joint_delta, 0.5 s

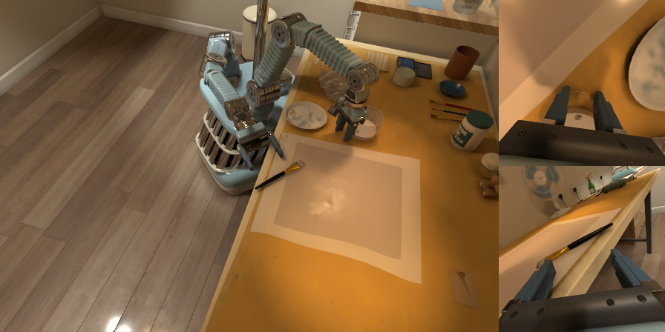R joints -54 90 63 36 113 -14 11, 297 615 757, 4 99 -16, 97 -8 -22, 94. L joints 91 -7 -9 84 2 83 74, 2 633 770, 0 0 -100, -10 -99 0, 41. Torso joints 229. Camera 734 1226 1580, -35 -56 -75, -88 47 5

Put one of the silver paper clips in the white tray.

R498501498497498493495500 L500519500476490513512500
